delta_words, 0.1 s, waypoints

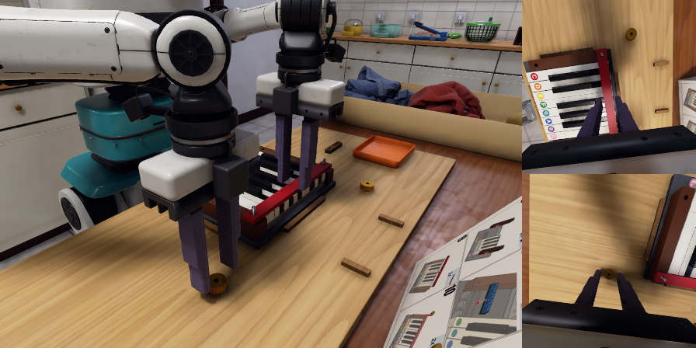R -58 293 305, 0 100 0, 59 0 81, 40. L 56 263 488, 0 100 0, 78 0 -62, 31. Base. Camera 1145, 0 46 89, 100 0 0

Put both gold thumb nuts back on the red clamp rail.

R down 11 tipaway 0 L right 3 up 8 away 1 tipaway 0 B501500500
